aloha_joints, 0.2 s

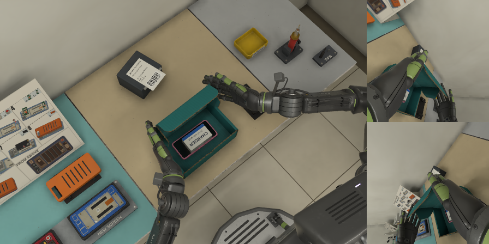R joints 49 56 -54 126 31 -34 151, 503 -71 232, 28 96 3, 88 -25 -39, 30, tips 55 104 74, 27 143 97, 4 154 102, -16 144 98, -39 123 86. L joints 37 45 -40 129 27 -46 145, 499 58 235, 35 -94 4, -87 -31 39, 30, tips 55 -104 74, 27 -144 96, 4 -153 102, -16 -144 98, -39 -122 85. Torso joints 335. Base. Camera 158 295 1360, 29 -21 -93, -63 -78 -2
[0.642, 0.779, -0.691, 2.251, 0.467, -0.802, 2.525, 0.31, 0.055, -0.104, 0.074, 0.027, -0.144, 0.096, 0.004, -0.153, 0.102, -0.016, -0.144, 0.098, -0.039, -0.122, 0.085, 0.852, 0.969, -0.936, 2.196, 0.541, -0.585, 2.634, 0.31, 0.055, 0.104, 0.074, 0.027, 0.143, 0.097, 0.004, 0.154, 0.102, -0.016, 0.144, 0.098, -0.039, 0.123, 0.086, 0.335, 0.000, 0.000, 0.000]

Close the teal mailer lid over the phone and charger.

[0.573, 0.746, -0.677, 2.300, 0.379, -0.834, 2.570, 0.31, 0.055, -0.104, 0.074, 0.027, -0.144, 0.096, 0.004, -0.153, 0.102, -0.018, -0.136, 0.106, -0.040, -0.121, 0.087, 0.765, 0.966, -0.891, 2.240, 0.481, -0.581, 2.666, 0.31, 0.055, 0.104, 0.074, 0.027, 0.143, 0.097, 0.004, 0.154, 0.102, -0.018, 0.137, 0.105, -0.039, 0.122, 0.087, 0.335, 0.000, 0.000, 0.000]
